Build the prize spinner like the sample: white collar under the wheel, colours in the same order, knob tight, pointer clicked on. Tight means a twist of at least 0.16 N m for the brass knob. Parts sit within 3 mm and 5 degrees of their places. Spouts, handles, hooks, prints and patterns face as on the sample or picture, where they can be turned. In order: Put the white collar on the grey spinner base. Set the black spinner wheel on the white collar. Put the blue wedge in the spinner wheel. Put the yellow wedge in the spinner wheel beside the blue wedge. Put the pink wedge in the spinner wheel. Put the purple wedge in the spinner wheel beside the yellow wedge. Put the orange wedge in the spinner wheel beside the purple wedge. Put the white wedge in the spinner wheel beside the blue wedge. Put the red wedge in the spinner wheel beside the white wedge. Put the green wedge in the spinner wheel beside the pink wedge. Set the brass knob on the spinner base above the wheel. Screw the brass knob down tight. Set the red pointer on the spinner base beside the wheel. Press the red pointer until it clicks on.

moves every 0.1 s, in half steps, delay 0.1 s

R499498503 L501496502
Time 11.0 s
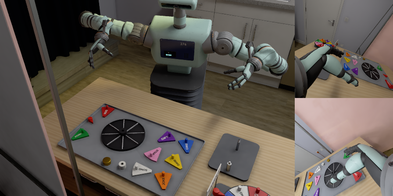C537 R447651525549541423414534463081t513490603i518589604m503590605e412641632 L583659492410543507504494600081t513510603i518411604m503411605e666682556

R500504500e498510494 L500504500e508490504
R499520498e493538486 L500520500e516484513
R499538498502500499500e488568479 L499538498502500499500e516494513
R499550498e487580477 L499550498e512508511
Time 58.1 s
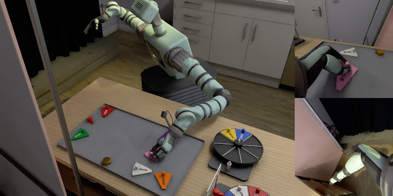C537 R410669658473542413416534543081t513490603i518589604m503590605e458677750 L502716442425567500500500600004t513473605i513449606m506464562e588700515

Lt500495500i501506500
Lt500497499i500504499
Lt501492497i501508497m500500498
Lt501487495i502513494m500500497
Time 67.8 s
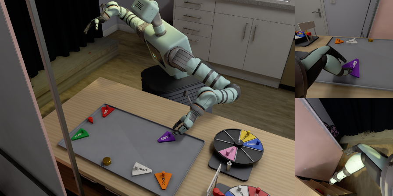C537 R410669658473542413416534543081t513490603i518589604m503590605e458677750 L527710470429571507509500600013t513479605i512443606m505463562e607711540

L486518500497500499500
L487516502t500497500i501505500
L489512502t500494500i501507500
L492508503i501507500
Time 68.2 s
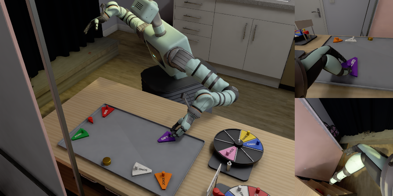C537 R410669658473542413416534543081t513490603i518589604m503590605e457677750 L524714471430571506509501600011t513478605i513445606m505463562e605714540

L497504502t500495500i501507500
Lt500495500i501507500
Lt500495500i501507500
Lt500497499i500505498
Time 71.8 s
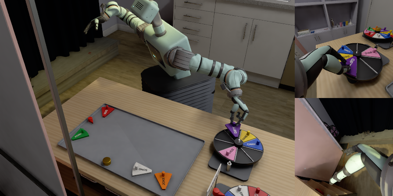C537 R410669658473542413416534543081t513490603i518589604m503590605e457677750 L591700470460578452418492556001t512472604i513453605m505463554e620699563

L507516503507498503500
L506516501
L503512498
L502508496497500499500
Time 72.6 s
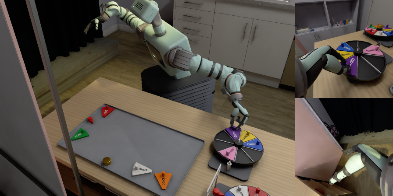C537 R410669658473542413416534543081t513490603i518589604m503590605e457677750 L592706469459576450417492556001t512472604i513453605m505463554e618706565

L501506504486500500500t503486495i502512495m500499499
L501504504491500501500
L502500503496502501500
L507498500500506500500
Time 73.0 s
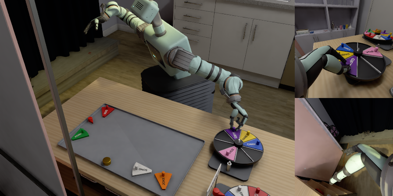C537 R410669658473542413416534543081t513490603i518589604m503590605e457677750 L592707469459572444417497556001t513471604i513453605m505462553e616712567

L512498499500512500500
L518498498500520500500e497508507
L524498496500526500500
L524498493500530500500
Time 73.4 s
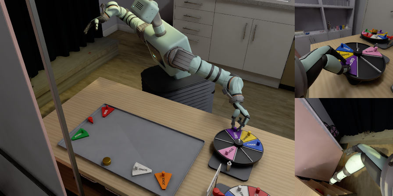C537 R410669658473542413416534543081t513490603i518589604m503590605e457677750 L594707469454572448423497564001t513471604i513453605m505462553e616712569

L524498493500530500500
L523498491500530500500
L525498490500530500500
L524498489500530500500
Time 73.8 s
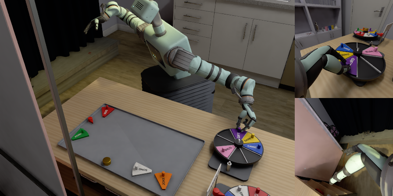C537 R410669658473542413416534543081t513490603i518589604m503590605e457677750 L599707467442572462442497581001t513471604i513453605m505462553e616711568

L521498488498530501500
L521498488498530501500e496498469
L520498486499528498500
L519498485499528498500
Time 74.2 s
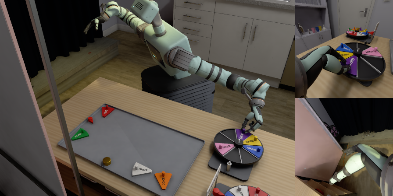C537 R410669658473542413416534543081t513490603i518589604m503590605e457677750 L603707465435571474460497592001t513471604i513453605m505462553e616710563

L518496483500528500500t501490497i502510497
L514496488500522500500t500497499i500503499
L507498493500514500500t500501500i500499500
L503498498t500502500
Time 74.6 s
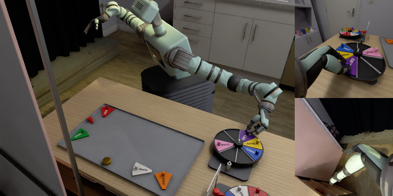C537 R410669658473542413416534543081t513490603i518589604m503590605e457677750 L606707462431572488480497598002t513472604i513452606m505462553e615705554

L503496501500502500500i500498500
Lt501502500i500498500
Lt500505500i499493500m500500501
L501498502t500506500i499492500m500499503
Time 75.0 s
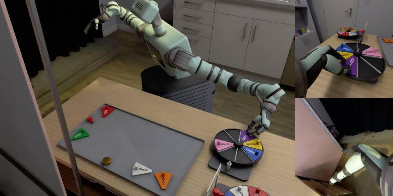C537 R410669658473542413416534543081t513490603i518589604m503590605e457677750 L606707462431572490482497598006t513474604i513450605m505462553e615705554

Lt500504500m500501504
Lt500502500i500497500m500502506
L501494502m500501504
L506478501m500500503
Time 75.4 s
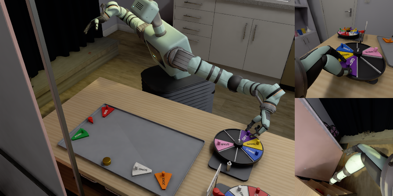C537 R410669658473542413416534543081t513490603i518589604m503590605e457677750 L606707462431572490482497598013t513479604i513443606m506463558e615705554

L503462498m500500502
L478458486501500494500
L446464471502500489500m500500502
L422478461504500481500e494474466
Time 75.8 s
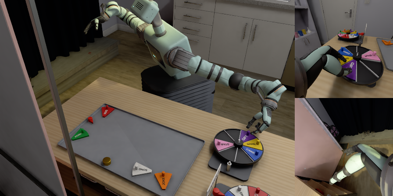C537 R410669658473542413416534543081t513490603i518589604m503590605e457677750 L603700459433574490482497598014t513479604i513443606m506463560e616698551

L410488457504502473500m500500502e488474457
L406492455502502472500e483470451
L405496453503500476500
L406496455501500484500
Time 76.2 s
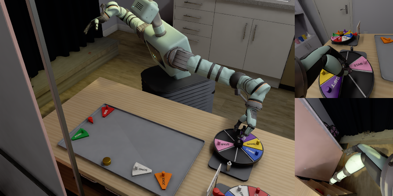C537 R410669658473542413416534543081t513490603i518589604m503590605e457677750 L584699449448585493483498598014t513479604i513443606m506463562e613692540

L406496455500500490500
L408498454
L408500454497500502500
L409504455496500508500
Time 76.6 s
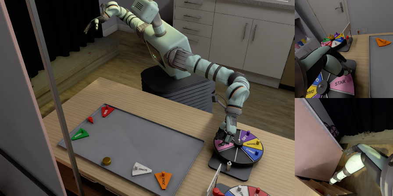C537 R410669658473542413416534543081t513490603i518589604m503590605e457677750 L563699439454589494483498598014t513479604i513443606m506463562e605686528

L412506456496500515500
L412510456493500522500
L415512457492500527500
Re500496500 L421514459493500532500e455534466
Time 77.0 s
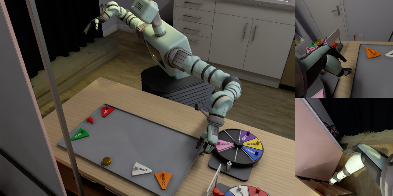C537 R410669658473542413416534543081t513490603i518589604m503590605e457678750 L545701430446584492483499599014t513479604i513443606m506463562e597687520

L426516463494500533500
L434516467493500529500
L442518472494498523500
L454518478497498517500
